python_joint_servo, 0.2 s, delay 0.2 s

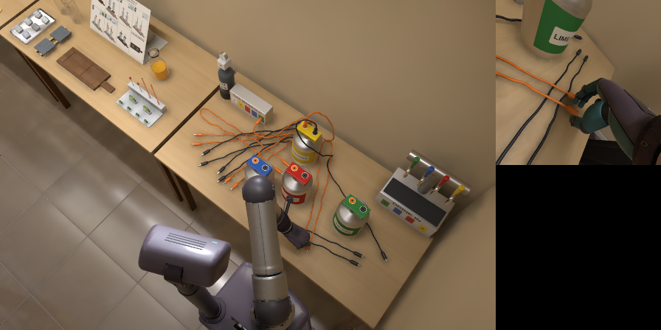R joints -46 64 -9 109 134 -35 -19, 384 107 830, -1 -1 -100, 23 -97 1, 22, tips 15 28 124, 24 65 125, 6 65 125, -10 40 66, -22 39 60. Torso joints 814. Base. Camera -78 -83 2588, 31 29 -91, 63 -77 -4
arm.servo_j([-0.796, 1.122, -0.163, 1.909, 2.341, -0.603, -0.332])
arm.gripper.move(0.022)
arm.move_thumb(0.015, 0.028, 0.124)
arm.move_index(0.024, 0.065, 0.125)
arm.move_middle(0.006, 0.065, 0.125)
arm.move_ring(-0.010, 0.040, 0.066)
arm.move_little(-0.022, 0.039, 0.060)
torso.move(0.814)
base.move(0.000, 0.000, 0.000)

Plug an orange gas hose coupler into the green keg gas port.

arm.servo_j([-0.798, 1.145, -0.178, 1.913, 2.320, -0.572, -0.317])
